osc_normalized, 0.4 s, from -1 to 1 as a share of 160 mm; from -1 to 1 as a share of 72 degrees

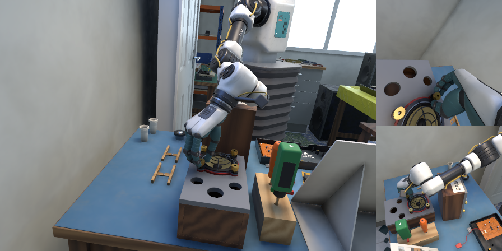R 430 -690 141, -1 0 -100, 2 -100 0, 17, tips 16 30 124, 24 63 125, 6 61 125, -10 43 56, -22 42 51. Base. Camera 879 -1057 456, -76 54 -36, 55 83 7

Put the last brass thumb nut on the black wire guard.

[-0.014, -0.002, -0.003, 0.005, -0.007, 0.535, 0.61, 0.000, 0.000, 0.000, 0.000, 0.006, 0.000, -0.001, 0.017, 0.000, 0.003, -0.018, 0.050, 0.000, -0.010, 0.037, 0.000, 0.000, 0.000]
